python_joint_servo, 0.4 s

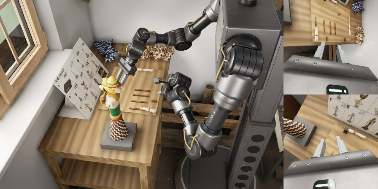R joints 32 12 -25 85 -65 -54 -125, 607 -94 922, 44 37 -82, 64 -77 0, 37. L joints 13 16 -55 124 -32 -72 -92, 370 -35 943, 47 -51 -72, -25 -86 44, 37. Torso joints 872. Base. Camera 242 1037 1941, 15 -71 -69, -98 -17 -5
right.servo_j([0.565, 0.217, -0.435, 1.485, -1.143, -0.940, -2.182])
right.gripper.move(0.037)
left.servo_j([0.225, 0.275, -0.953, 2.160, -0.550, -1.253, -1.601])
left.gripper.move(0.037)
torso.move(0.872)
base.move(0.000, 0.000, 0.000)

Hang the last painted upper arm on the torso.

right.servo_j([0.563, 0.218, -0.434, 1.488, -1.143, -0.940, -2.182])
left.servo_j([0.579, 0.289, -1.599, 2.004, 0.197, -1.368, -1.740])
